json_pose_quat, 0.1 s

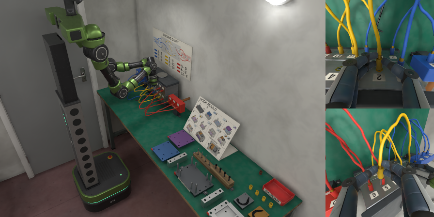R 555 -52 1033, 8 48 -87, 0 88 48, 8, tips 0 -12 145, 12 12 147, -12 14 147. L 634 129 994, 3 0 -100, 6 100 0, 7, tips 0 12 143, 12 -11 146, -12 -13 147. Base. Camera -368 -1715 2150, 43 69 -57, 85 -53 -1
{"right": {"position": [0.555, -0.052, 1.033], "rotation": [0.041, 0.009, 0.968, 0.248], "gripper": 0.008, "thumb": [0.000, -0.012, 0.145], "index": [0.012, 0.012, 0.147], "middle": [-0.012, 0.014, 0.147]}, "left": {"position": [0.634, 0.129, 0.994], "rotation": [0.015, 0.031, 0.999, 0.001], "gripper": 0.007, "thumb": [0.000, 0.012, 0.143], "index": [0.012, -0.011, 0.146], "middle": [-0.012, -0.013, 0.147]}, "base": [0.000, 0.000, 0.000]}

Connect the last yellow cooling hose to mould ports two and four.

{"right": {"position": [0.558, -0.053, 1.032], "rotation": [0.039, 0.009, 0.968, 0.248], "gripper": 0.000, "thumb": [0.000, 0.009, 0.134], "index": [0.012, -0.006, 0.139], "middle": [-0.012, -0.005, 0.139]}, "left": {"position": [0.649, 0.129, 0.994], "rotation": [0.020, 0.030, 0.999, 0.001], "gripper": 0.000, "thumb": [0.000, -0.018, 0.124], "index": [0.012, 0.015, 0.133], "middle": [-0.012, 0.017, 0.131]}}
